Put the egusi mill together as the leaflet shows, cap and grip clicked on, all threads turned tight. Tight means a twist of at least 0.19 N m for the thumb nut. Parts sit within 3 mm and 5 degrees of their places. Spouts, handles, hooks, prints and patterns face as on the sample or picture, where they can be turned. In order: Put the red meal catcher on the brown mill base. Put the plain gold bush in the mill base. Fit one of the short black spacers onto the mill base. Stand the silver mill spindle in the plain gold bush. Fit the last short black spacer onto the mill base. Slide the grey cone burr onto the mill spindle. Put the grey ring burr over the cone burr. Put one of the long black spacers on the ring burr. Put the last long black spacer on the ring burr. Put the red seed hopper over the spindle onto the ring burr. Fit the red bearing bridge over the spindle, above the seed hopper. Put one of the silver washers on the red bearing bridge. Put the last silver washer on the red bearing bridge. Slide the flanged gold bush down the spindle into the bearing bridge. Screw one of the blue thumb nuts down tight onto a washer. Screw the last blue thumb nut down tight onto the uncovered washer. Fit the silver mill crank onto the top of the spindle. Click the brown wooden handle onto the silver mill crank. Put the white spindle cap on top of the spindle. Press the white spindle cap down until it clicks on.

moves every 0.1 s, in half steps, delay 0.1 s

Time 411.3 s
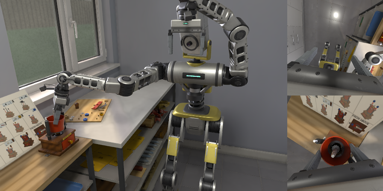C519 R388617508468594486460500592088e476580522 L542535479500600500407500536110e599515506

hold
hold
hold
R500486500
R500470500
R500444500
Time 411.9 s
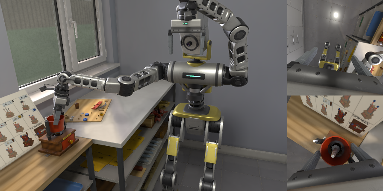C519 R388615508468594486460500592098e476578522 L542535479500600500407500536110e599515506

R501426503501500498460
R503416511500498500460
R505422525500494500460
R509464557500486500479
R517510587500480500500
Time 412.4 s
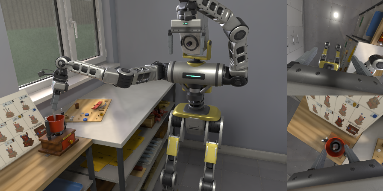C519 R389597510469594485458500591052e474568523 L542535479500600500407500536110e599515506

R519536598500478500500
R521540601500476500500
R520540603501476498500e486528510
R520538603503476499500
R518538602503476499500
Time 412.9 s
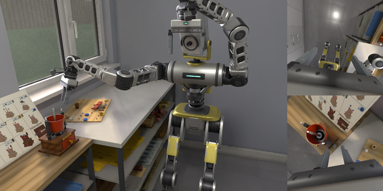C519 R394604536472594479440500580037e474573523 L542535479500600500407500536110e599515506

R519538600500478500500e471496525
R521538601500478500500e468490530
R521538601502476501500e463482537
R520538603503476499500e458486546
R521538601501476498500e455476555
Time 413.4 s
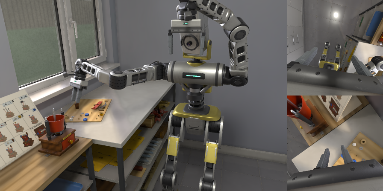C519 R400615567478594473423500564037e463572534 L542535479500600500407500536110e599515506

R521538601500476500500e456486560
R521536601502478501500e457502564
R520536603502478501500e459496571
R521538601500476500500e460494580
R521538601500476500500
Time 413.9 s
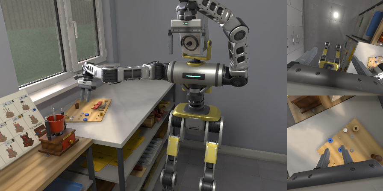C519 R405626595484594469411500545037e451570553 L542535479500600500407500536110e599515506

R519538600502476501500
R519538600502478501500
R521536601500478500500
R520534596500478500500
R517530585502482501500
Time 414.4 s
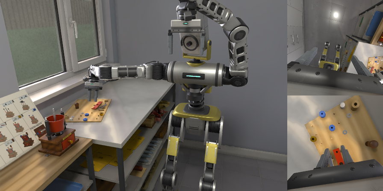C519 R411636623491594466403500525037e445575578 L542535479500600500407500536110e599515506

R512522561502488501500
R507514538500492500500
R503506518500496500500
hold
hold
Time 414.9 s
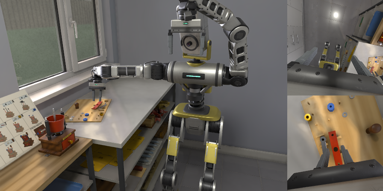C519 R413641635494594466401500516037e445576588 L542535479500600500407500536110e599515506

hold
hold
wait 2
R500508500
R500518500
R502530501501500498500
